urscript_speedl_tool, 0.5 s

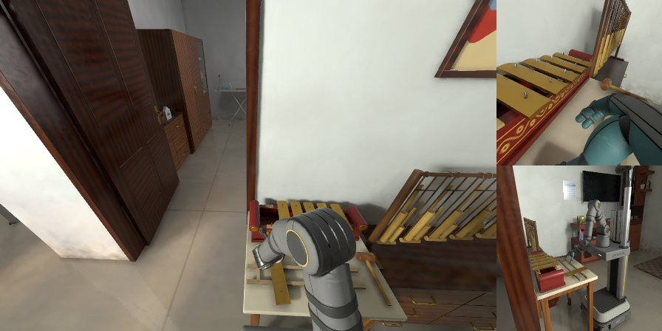R 150 682 412, -4 83 56, 100 0 7, 59, tips 12 3 104, 17 75 105, 3 75 105. Base. Camera 818, 0 55 84, 100 0 0

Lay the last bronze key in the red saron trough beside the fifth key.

speedl(in_tool([-0.144, -0.035, 0.017, 0.00, 0.00, 0.00]), a=5)
rq_move(69)
set_thumb([0.000, 0.000, 0.000])
set_index([0.000, 0.000, 0.000])
set_middle([0.000, 0.000, 0.000])
set_base([0.000, 0.000, 0.000])
